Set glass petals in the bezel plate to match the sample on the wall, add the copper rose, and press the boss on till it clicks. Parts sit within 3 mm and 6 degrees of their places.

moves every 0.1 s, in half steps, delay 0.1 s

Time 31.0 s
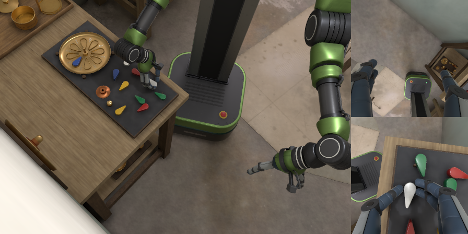C566 R497807427528591471449489415022t500479646i512519647m488519647e515704489 L592743313498600491402500520126t500575645i512426647m488426647e619677402

Rt500509497i500494498m500494498
Rt500512496i500492498m500491497
R503500503i500493498
R503488503m500491497
R499476504500498500500m500490497
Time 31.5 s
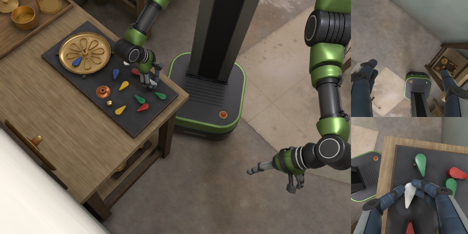C566 R497806427528591471449488415015t500483644i512512644m488519647e515704490 L592743313498600491402500520126t500575645i512426647m488426647e619678402

R482466516500490500500t500505499i500501501m500491498
R459462531498478499500t500504499
R427464552497460497500m500491497
R402468568497448497500
R383474578497438497500
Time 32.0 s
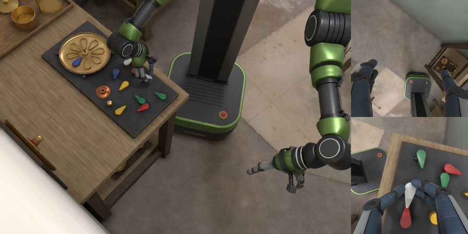C566 R488800434534591474464487408016t500483645i512513645m488518647e515704490 L592743313498600491402500520126t500575645i512426647m488426647e619678402

R374478586498432499500
R369484590498430499500
R368490591498428499500
R368498591500428497500
R369504590500428497500
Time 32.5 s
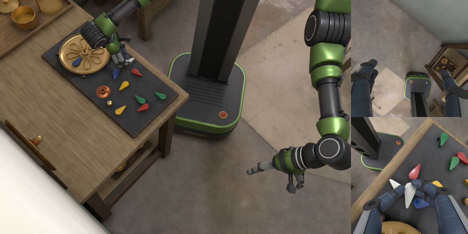C566 R462797450544589490509485402016t500483645i512513645m488518647e505704483 L592743313498600491402500520126t500575645i512426647m488426647e619678402

R374508586501432498500
R385514579501438498500
R409518565501448498500
R433520549500460500500
R462514531
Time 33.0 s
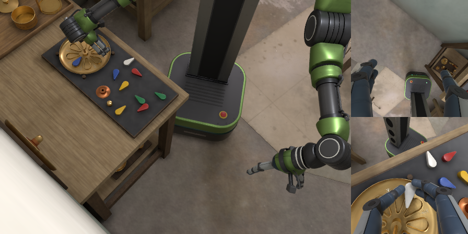C566 R440801466547588509547483413016t500483645i512513645m488518647e490700478 L591743313498600491402500520126t500575645i512426647m488426647e619678402

R482506516500486503500
Rt500503499i500501500m500493498
Rt500501500i500503500m500495498
hold
Rt500501500
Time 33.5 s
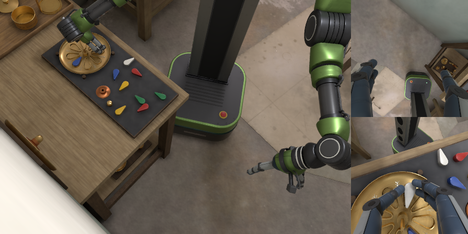C566 R438801467546588511551484415018t500481645i512514645m488518647e489700478 L592743313498600491402500520126t500575645i512426647m488426647e619678402

R503500503t500503499
R500510503500504500500i500499500
R500518503502508501500t500504499m500495499
R499520502500508503500
R500516503498506506500
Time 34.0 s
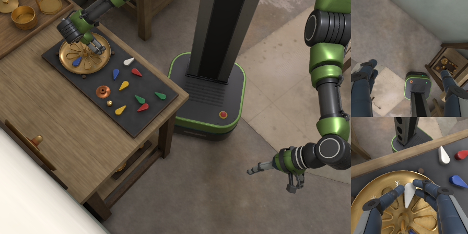C566 R437804467546588510548485414017t500482645i512514645m488518647e485698476 L592743313498600491402500520126t500575645i512426647m488426647e619678402

R503512503497502510500m500494498
R505508504496500512500t500503499m500495499
Rt500501500m500498500
R506502502t500499500i500501500m500501500
Rt500497500i500503500m500502500
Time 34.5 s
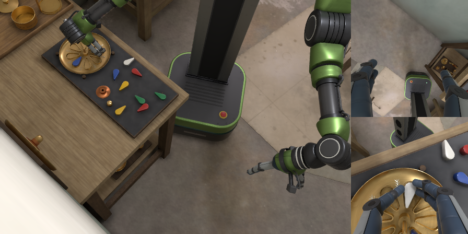C566 R437806467541591508549486414018t500481645i512514645m488519647e488699478 L592743313498600491402500520126t500575645i512426647m488426647e619678402

Rt500496500i500504500m500504500
Rt500495500i500505500m500504500
hold
Rt500494501
Rt500494501
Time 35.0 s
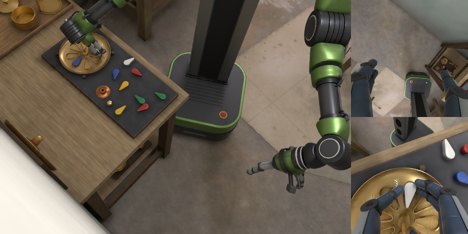C566 R437806467541591508549486414026t500479644i512520645m488523647e488699477 L592743313498600491402500520126t500575645i512426647m488426647e619678402

Rt500494502
Rt500494502
Rt500494502
Rt500493502
hold
Rt500493502
R503500505t500493502
R503488505t500493502
R506472502500502500500t500491502i500502501m500501500
R524460489498506499500t500492501i500503501
R548454469497514500500t500498500i500504501
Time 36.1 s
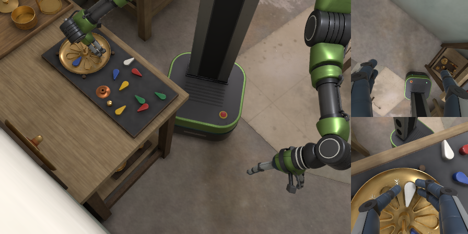C566 R437804467541591508548486414034t500471647i512520646m488524647e491700479 L591743313499600491402500520126t500575645i512426647m488426647e619678402

R579456446493522499500t500504499
R604460427490530500500
R623466414487534497500t500504499
R631472408485538496500t500502499i500501500
R635480406486540492500
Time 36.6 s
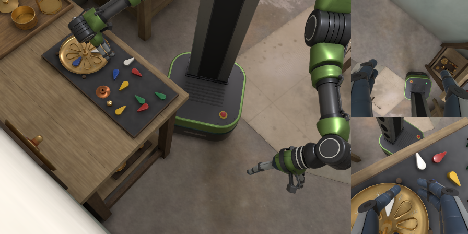C566 R454796454540591496533481408033t500473646i512524646m488524647e507704484 L592743313498600491402500520126t500575645i512426647m488426647e619678402

R636486404489540488500
R636492404493540484500
R636498401498540478500
R634504400503540474500
R634510400507538469500
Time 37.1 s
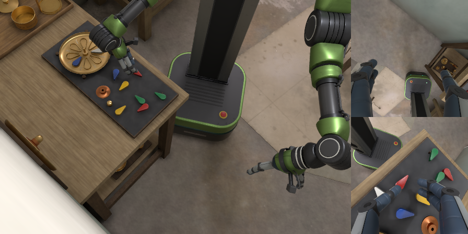C566 R483794432545587479503475403033t500474645i512524646m488524647e512704487 L592743313498600491402500520126t500575645i512426647m488426647e619678402

R626516407508538471500
R616520413508534473500
R596526431506530479500
R573528448504522485500
R547520471
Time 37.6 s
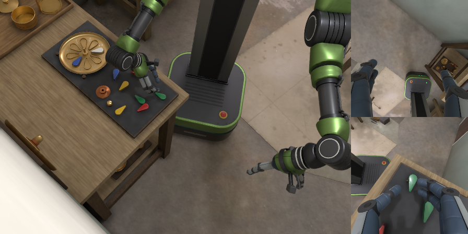C566 R503797416553580473480482404033t500474645i512524646m488524647e509704479 L592743313499600491402500520126t500575645i512426647m488426647e619678402

R524512486499508494500
hold
hold
hold
hold
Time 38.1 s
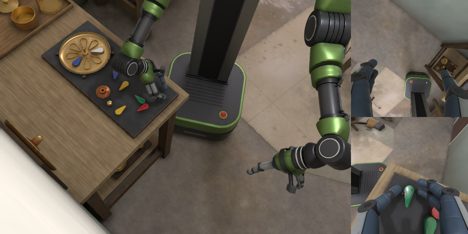C566 R507799413555579471474483405033t500474645i512524646m488524647e509703477 L592743313498600491402500520126t500575645i512426647m488426647e619678402

R502522501
R502540501
R502544501
R502532501
R502518504
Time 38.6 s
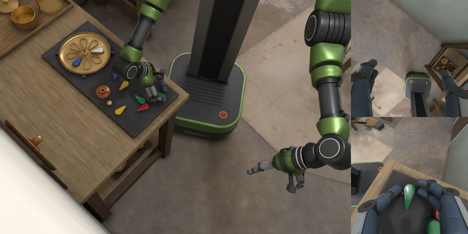C566 R506805413555578471474483405033t500474645i512524646m488524647e506702472 L592743313498600491402500520126t500575645i512426647m488426647e619678402

hold
hold
hold
hold
Rt500499501
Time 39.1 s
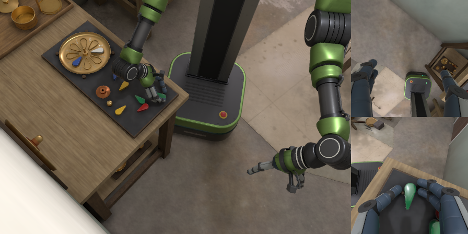C566 R506806413555579471474483405032t500475645i512524646m488524647e505702471 L592743313498600491402500520126t500575645i512426647m488426647e619678402

hold
R502500501
R503502503t500503500i500496500m500495499
Rt500505500m500494499
Ri500496500m500494500
Rt500505500i500496500m500495500
Rt500499500i500496500m500501500
Rt500499500i500496500
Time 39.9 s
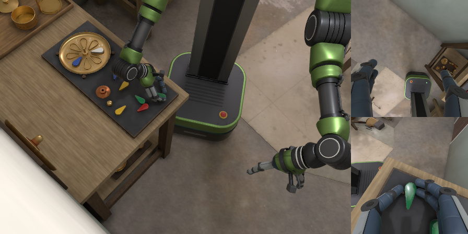C566 R506807414555579471474483405023t500479646i512519646m488520647e505702471 L592743313498600491402500520126t500575645i512426647m488426647e619678402

Rt500503499i500499500m500497499
Rt500506499i500498499m500494499
Rt500510497i500496498m500491498
Rt500511497i500495498m500490498
R503498500i500495498m500490497
R500486500i500497499
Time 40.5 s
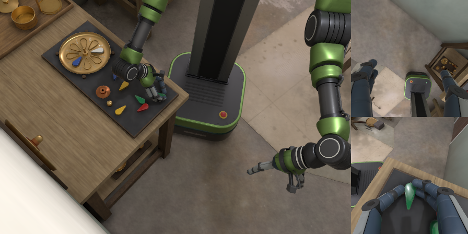C566 R507807413555579471474483405016t500483644i512513644m488519647e505702471 L592743313498600491402500520126t500575645i512426647m488426647e619678402

R496474502499498502500t500509497i500498500m500490497
R482464513499486502500
R465462528500472500500t500505499i500501501m500492498
R438464548498450499500t500501500i500503501m500493498
R416466563498434499500t500502500
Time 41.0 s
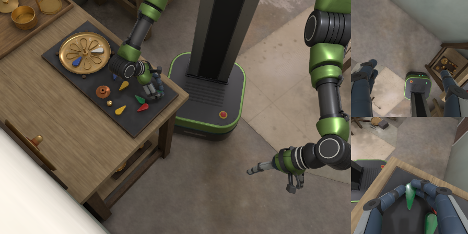C566 R502801417558579478486482403015t500483645i512512645m488519647e506702474 L592743313498600491402500520126t500575645i512426647m488426647e619678402

R397470574500422497500t500504499m500492498
R389474580500416497500t500506498i500499500m500492497
R387478583501412498500t500507497m500491497
R388480585501410498500t500508497i500497499m500490497
R388484585501410498500t500508497i500497499
